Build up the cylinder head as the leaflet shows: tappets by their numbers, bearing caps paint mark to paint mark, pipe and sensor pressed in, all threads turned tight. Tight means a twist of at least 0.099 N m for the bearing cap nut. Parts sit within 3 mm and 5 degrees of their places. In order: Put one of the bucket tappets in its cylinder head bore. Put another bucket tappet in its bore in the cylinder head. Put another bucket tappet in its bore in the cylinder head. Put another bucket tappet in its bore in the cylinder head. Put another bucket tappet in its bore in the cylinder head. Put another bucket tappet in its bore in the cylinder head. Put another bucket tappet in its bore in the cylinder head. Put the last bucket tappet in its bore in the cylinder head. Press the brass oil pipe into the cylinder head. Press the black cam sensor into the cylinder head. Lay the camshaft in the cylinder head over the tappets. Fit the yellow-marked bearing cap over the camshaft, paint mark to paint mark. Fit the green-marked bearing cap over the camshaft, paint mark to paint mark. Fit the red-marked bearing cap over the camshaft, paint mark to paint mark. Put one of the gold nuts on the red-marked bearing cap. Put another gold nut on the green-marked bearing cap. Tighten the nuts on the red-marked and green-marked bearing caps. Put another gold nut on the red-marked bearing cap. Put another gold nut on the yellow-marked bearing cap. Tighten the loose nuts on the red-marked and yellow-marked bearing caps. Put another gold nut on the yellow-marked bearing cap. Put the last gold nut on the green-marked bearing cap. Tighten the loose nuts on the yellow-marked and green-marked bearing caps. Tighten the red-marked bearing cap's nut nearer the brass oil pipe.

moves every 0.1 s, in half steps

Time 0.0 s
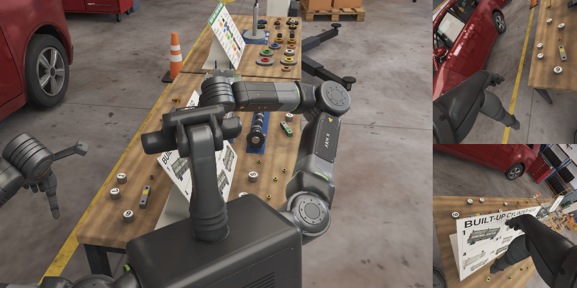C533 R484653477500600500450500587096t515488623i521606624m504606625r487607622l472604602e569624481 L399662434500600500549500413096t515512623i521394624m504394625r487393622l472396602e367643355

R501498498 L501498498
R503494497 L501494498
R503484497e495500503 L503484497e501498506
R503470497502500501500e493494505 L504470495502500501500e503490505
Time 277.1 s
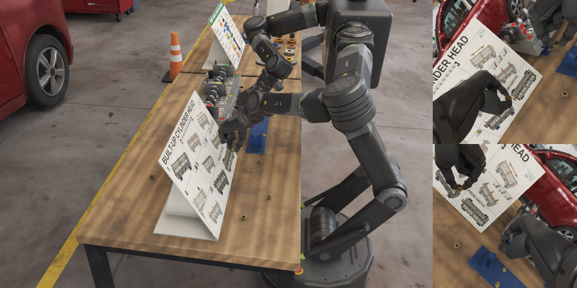C533 R526685568501600500400500493001t515536624i516558625m507545563r490542556l478542551e540628647 L512685524500600500582500443001t516466624i516443626m507455563r490458556l478458551e574606449

hold
hold
hold
Rt503514496r499501500
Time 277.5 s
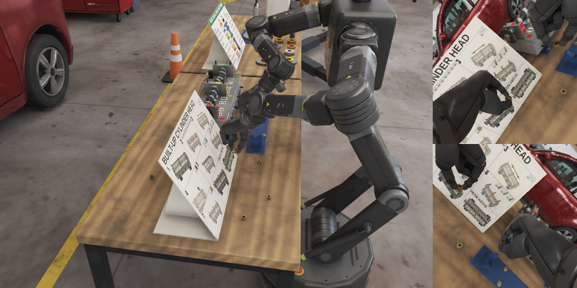C533 R527685566500600500400500493001t515536624i516558625m507545563r490542556l478542551e540628647 L513685523500600500582500443001t516466624i516443626m507455563r490458556l478458551e574606449

hold
R503498500
hold
hold
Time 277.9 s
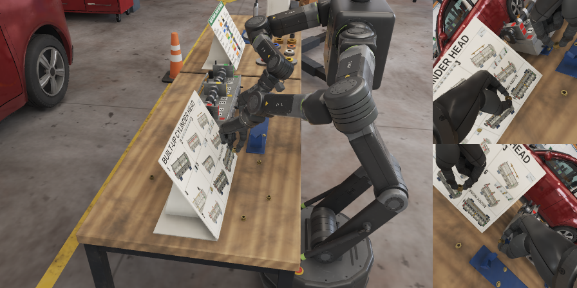C533 R527685566500600500400500493001t516536624i516558625m507545563r490543556l478542551e540628647 L513685523500600500582500443001t516466624i516443626m507455563r490458556l478458551e574606449

R498492524 L501474506t501485495i503515494r499499499
R494486552500498500500 L496446512
R492478581 L487422528500498500500
R491474598500496500500e517466596 L479412545
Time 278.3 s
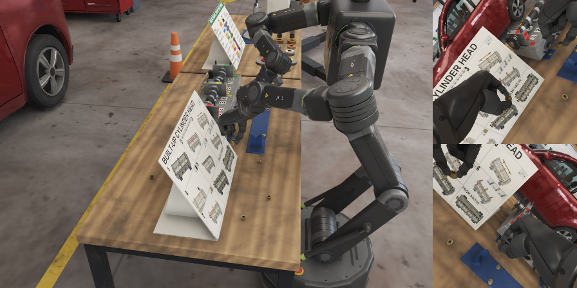C533 R526682576500600500400500493001t516536624i516558625m507545563r490543556l478542551e542626657 L511675525500600500583501444001t515466624i517443626m507455563r490457556l478458551e574605449

R487470605 L468414562500498500500
R487470605500498500500 L461424574498496499500
R487470605500496500500 L455434582
R487470605e558460600 L453444588500498500500e405472557
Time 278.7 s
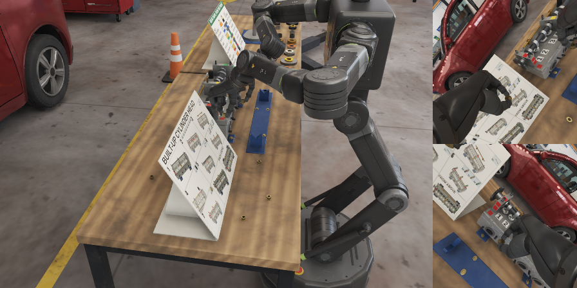C533 R523676598500600500401500490001t516536624i516558625m507545563r490543556l478542551e550618680 L503659540500600500584500446001t515466624i517443626m507455563r490457556l478458551e558602456

R489470606e566456597 L452452592500498500500e408470567
R489470606500498500500e576460590 L452458592499496502500e415472573
R489470606500496500500e586466585 L452464595t503485495e419478581
R490470605500496500500e589468574 L451470596500496503500e425480586
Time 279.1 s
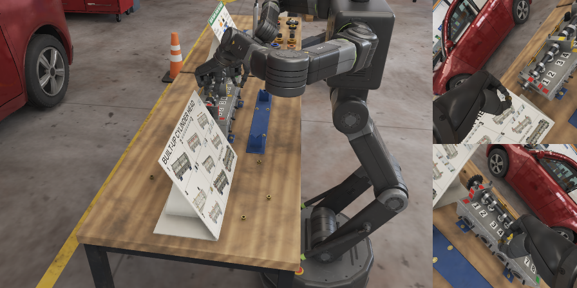C533 R520671618500600500401500488001t516536624i516558625m507545563r490543556l478542551e566610700 L493651557500600500585500447001t515466624i517443626m507455563r490457556l478458551e539596472

R489470606500496500500 L451492596502496501500e432490591
R489470606t500514495 L452512592502496501500
R487472605500498500500 L462544570
R488474604500496500500 L476568542500498500500
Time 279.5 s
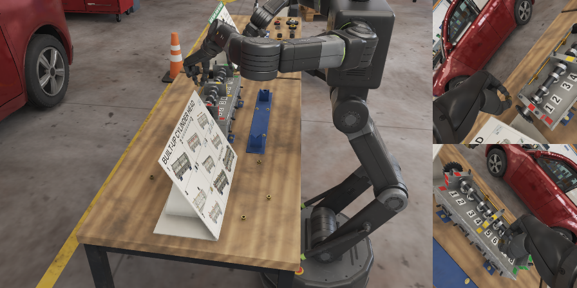C533 R517664644500600500401500486001t515536624i516558625m507545563r490543556l478542551e586604712 L482653579500600500586500449001t515466624i517443626m507455563r490457556l478458551e526596490

R488474604 L490568515
R488476604500498500500 L499550502500498503500
R489482596502496501500 L503524497
R489492586 L503506497502500501500
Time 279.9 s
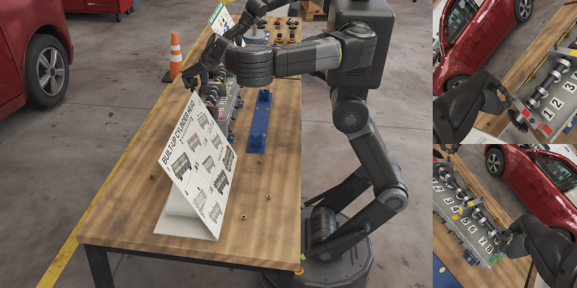C533 R514660666500600500401500483001t515536624i516558625m507545563r490543556l478542551e601603717 L480664581500600499587500451001t515466624i517443626m507455563r490457556l478458551e524602494

R494512555
R498526522 Lt503484495
R502520501
L503498497
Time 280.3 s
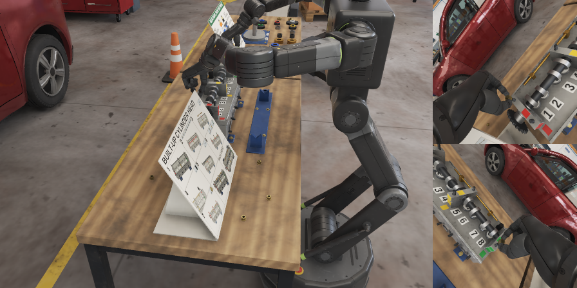C533 R513664674500600500402500483001t515536624i516558625m507545563r490543556l478542551e604604718 L480664581500600500587500450001t516466624i517443626m507455563r490457556l478458551e524603493

R503498497
hold
hold
hold
R501498496 L501498496
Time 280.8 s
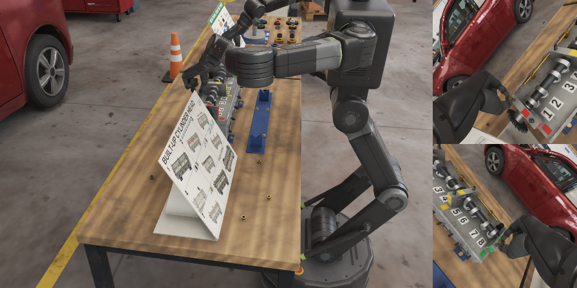C533 R513664674500600500402500483001t515536624i516558625m507545563r490543556l478542551e604604718 L480664581500600500587500450001t516466624i517443626m507455563r490457556l478458551e524603493

hold
R502496494t503514495
hold
hold
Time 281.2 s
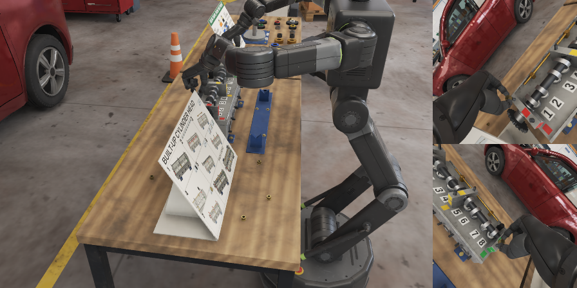C533 R513664673500600500402500483001t516536624i516558625m507545563r490543556l478542551e604604718 L480664581500600500587500450001t516466624i517443626m507455563r490457556l478458551e524603493

hold
R500504503 L498506499
R501512506 L498514499e497498507
R502514504e500498500 L500516500e497504507
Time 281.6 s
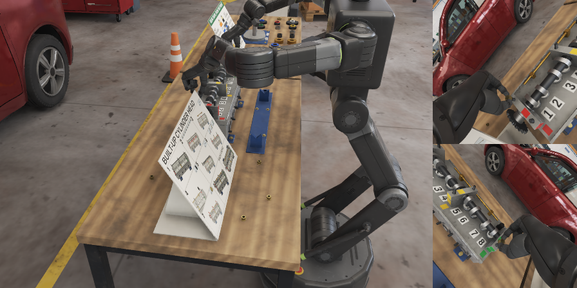C533 R513665674500600500402500483001t516536624i516558625m507545563r490543556l478542551e604605718 L480665581500600500587500450001t516466624i517443626m507455563r490457556l478458551e524603493

R503512503 L500512500e498508506
R500506500 L501508498
R503510497 L503510497
R503504497
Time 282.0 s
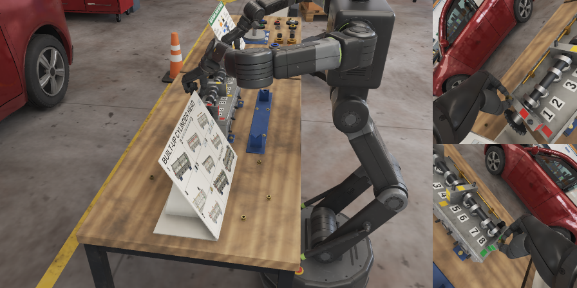C533 R513668675500600500402500483001t516536624i516558625m507545563r490543556l478542551e604604718 L480668581500600500587500450001t516466624i517443626m507455563r490457556l478458551e524604494

hold
hold
Rt500514495
Rt501515495i503485494 Lt504482494i502516494
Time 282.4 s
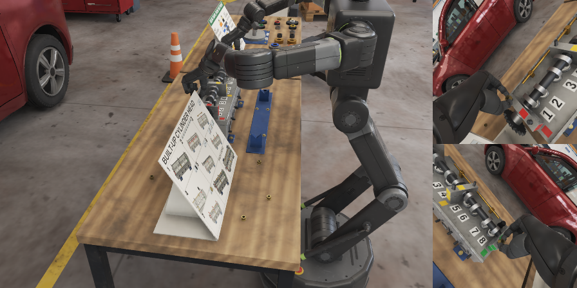C533 R513668675500600500402500483001t516536624i516558625m507545563r490543556l478542551e604604718 L480668581500600500587500450001t516466624i517443626m507455563r490457556l478458551e524604494

R501500498t501516494i503484493 L501502498t504481493i502517493
R501504498i503483493 L501506498
R503508497t501517494 L503508497t502481493
R503508497500504500500 L501506496500506500500
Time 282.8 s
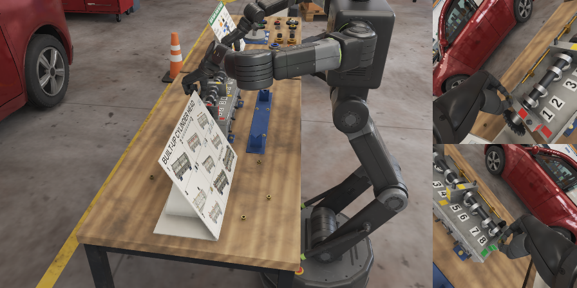C533 R513669675500600500402500483001t516535624i516558625m507545563r490543556l478542551e604605718 L480670581500600500587500450001t519465624i516443626m507455563r490457556l478458551e524605494

R503504497500530497500 L501502498500530500500t500482493e503492493
R501498498501558498500 L503500500500558500500e506478487
R501498498500570500500 L503500500500572500500
R501496498502570501500 L503498497500570500500
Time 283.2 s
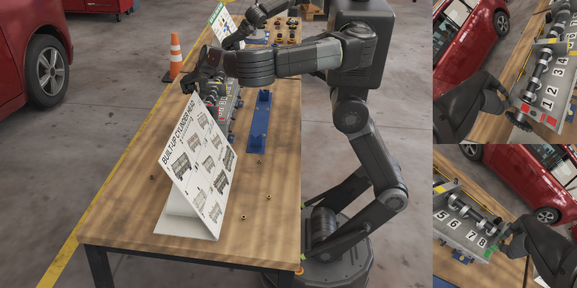C533 R513670674500600500401500517001t514536624i516558625m507545563r490543556l478542551e600606717 L480670581500600499564500423001t519465624i516443626m507455563r490457556l478458551e525602492

R500496500500568500500 L503498500500566500500t498483494i503518493
R500496500500568500500 L503498500502566501500e498546506
R501496498500572500500t504517494i503485494 L503498500502574501500e497576516
R501498498500578500500 L501498498500580500500
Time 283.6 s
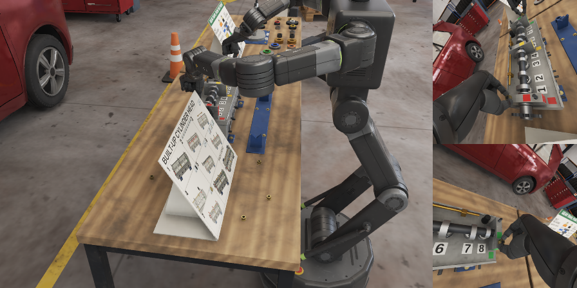C533 R513670674500600499423500563001t514535624i516557625m507545563r490543556l478542551e589608714 L480670581500600500518500402001t518465624i516443626m507455563r490457556l478458551e524611493

R501498498501586498500 L503498497500586500500
R501496498501596498500 L504498498500596500500
R501498498501600498500e421502454 L503500500500600500500
R501498498500600500500e425472453 L503500500500602500500
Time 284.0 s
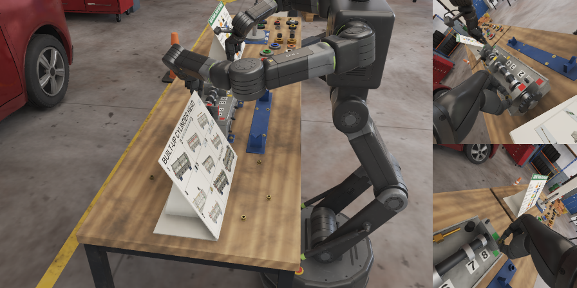C533 R513670674500600500471500596001t514535624i517557625m507545563r490543556l478542551e573610705 L480670581500600500461500408001t517465624i516442626m507455563r490457556l478458551e520617508

R501496498500590500500e439454458 L504498498499590502500
R501496498500574497500t505518494e450456463 L504498498499574502500e490484592
R503496500500548497500e469470472 L504498498499548502500
R501496498
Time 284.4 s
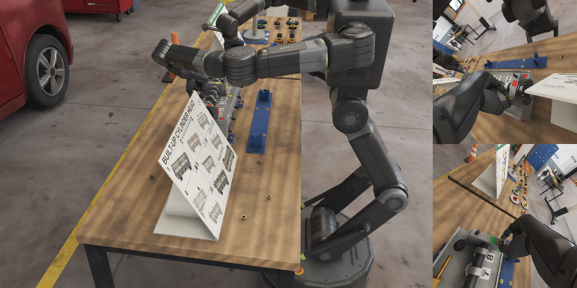C533 R513670674500600500533500595001t514535624i517557625m507545563r490543556l478542551e563602698 L480670582501600501414501449001t517465624i516443626m507455563r490457556l478458551e518614526

R503498497500504500500
Rt506518494i501485495 Lt499483494i504519493
Rt506516494i501487495 Lt499484495i503517494
Rt502507498i501494498 Lt500493498i501508498
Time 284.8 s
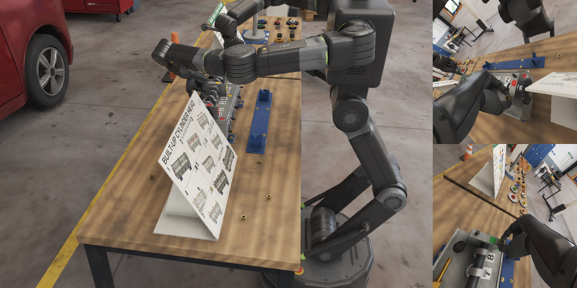C533 R513670674500600501534499594001t515535624i516558625m507545563r490543556l478542551e563602697 L481670582500600501413501450001t515465624i518443626m507455563r490457556l478458551e518614527

R503498500499494502500t498500500i501500500e500490500 L501498498499496502500t502500500i497500500
R502498501499464502500t498499500i501500500 L501498498499466502500t503501500i499498500
R502498501500426500500t498498500i500501500 L500500500500424500500t502501500
R503498500501402498500t499498499i500502499e545468534 L500500497500400500500t501501499i499498499
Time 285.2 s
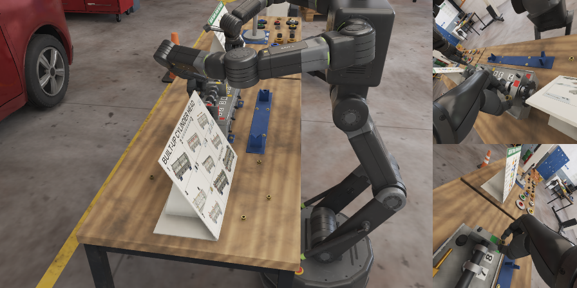C533 R513670675500600500508500600005t514532625i517559625m507545563r490543556l478542551e566599700 L480670582500600499430499429005t516468625i516440627m507455563r490457556l478458551e518615518

R503496497500396500500 L501496496502394501500t501503499i499497499e522500387
R503496497500398500500 L504496495502398501500t501503499i499496499
R504498498500404500500 L503494500503402500500t501502500e524474419
R502498501499412502500t500499501i499501501m500499505r500498503l500498503 L502496501503410500500t500499500m500500501r500500501l500500501
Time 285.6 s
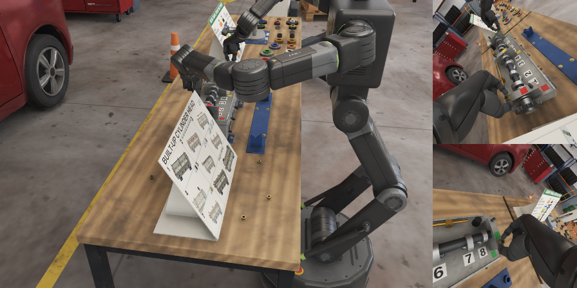C533 R513670674501600500439500579007t514531624i517561625m507545563r490543556l478542551e580596709 L480670581500600499497499400010t517471624i515437625m507455563r490457556l478458551e523613497

R500498500499422502500t501499501m500499507r500497504l500499503 L500496500502422501500t499499500m500500502r500501504l500501504
R501498498499430502500l500499502 L501498498502432501500m500501507r501503505l500501503e506460479
R501498498499434502500t501500500i499501500m500501504r500499505l501498503 L501498498502434501500t498500501i500501500m500501505r500502506l501502505
R501496498500434503500m500500502l501498504 L503498497501432498500m500502505r500500504l500500503e500466497
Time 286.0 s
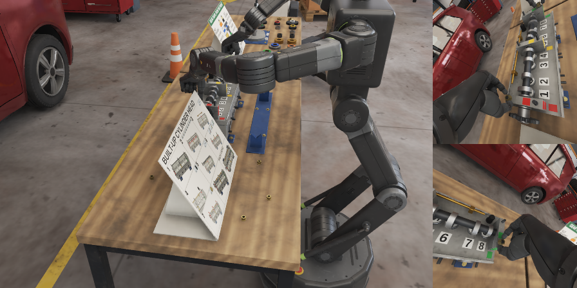C533 R513670674501600500407501536008t515530625i516562626m507544570r490540561l478540554e593596715 L480670581500600499549499413009t516470624i515436625m507456569r490460561l478460555e525605491

R501498498500432503500m500500502r500500504 L503498497501432498500m500501504r500500504l500500503
R501498498500432500500m499500502e532496508 L501498498500432500500r500500502l500500502
R501496498500436500500m499500502r500500502l501500502 L500496500500434503500r500500502
R500496500500440500500m500500502 L498498499502438501500m499499502
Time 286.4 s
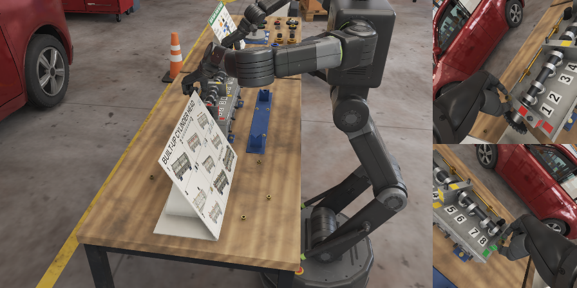C533 R513670674500600500401501488008t515530625i515563626m506544573r490540565l479539558e600596717 L480670581500600500584500446008t515470625i515437625m507458572r490460565l478460558e524603494

R501498498500440500500 L500500497500440500500r500500501l501500501
R500496497499440502500m500500501l500500501 L503496497500440500500
R501498498499442502500e494518501 L504498498500440500500l501501501
R501498498500440500500e492530501 L504498498500440500500
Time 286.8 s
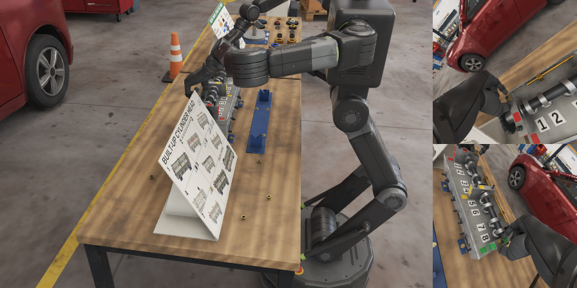C533 R513670674500600500413500452008t515530625i515563626m506544574r490540566l479539559e600597717 L480670581500600500598500482008t515470625i515437625m506457574r490460566l479460559e521606501

R503498497500436500500e483538496 L501498498498436499500e490506528
R501496496500424500500e468544492 L501500498498424499500e484510567
R503496497500410500500 L501498498498410499500
R503500497500400500500 L504500498498402499500e488520591
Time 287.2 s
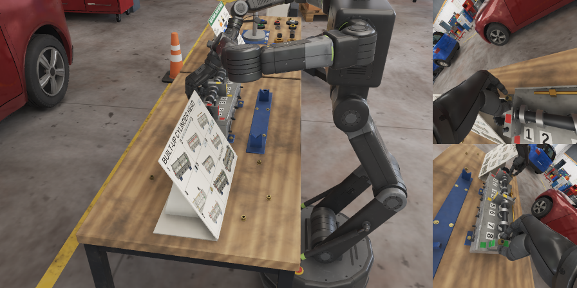C533 R513670674501600500456500410008t515530625i515563626m506544574r490540566l479539559e593605715 L480670581500600500590500543008t515470625i515437625m506457574r490460566l479461560e518608514

R501496496500398503500 L504498498498398499500e492498589
R502498494502396501500 L504500498498394499500e496476594
R504498495501396498500 L504498498499396502500e500474592
R503496497501408498500 L503494500499410502500e505476576
